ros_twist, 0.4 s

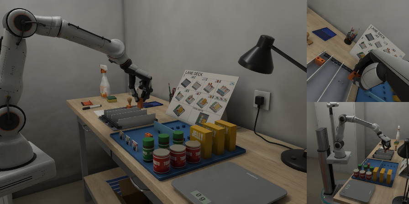R 683 -62 142, 0 -1 -100, 96 -27 0, 11, tips 21 50 177, 34 83 178, 9 82 178, -14 60 80, -31 59 72. Base. Camera -159 -1023 423, 68 70 -23, 71 -70 -2

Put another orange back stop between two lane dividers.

twist: {linear: {x: 0.144, y: 0.169, z: -0.012}, angular: {x: 0.00, y: -0.01, z: 0.01}}
gripper: {position: 0.000}
thumb: {thumb_x: 0.000, thumb_y: 0.000, thumb_z: 0.000}
index: {index_x: 0.000, index_y: 0.000, index_z: 0.000}
middle: {middle_x: 0.000, middle_y: 0.000, middle_z: 0.000}
ring: {ring_x: 0.000, ring_y: 0.000, ring_z: 0.000}
little: {little_x: 0.000, little_y: 0.000, little_z: 0.000}
cmd_vel: {linear: {x: 0.000, y: 0.000}, angular: {z: 0.000}}
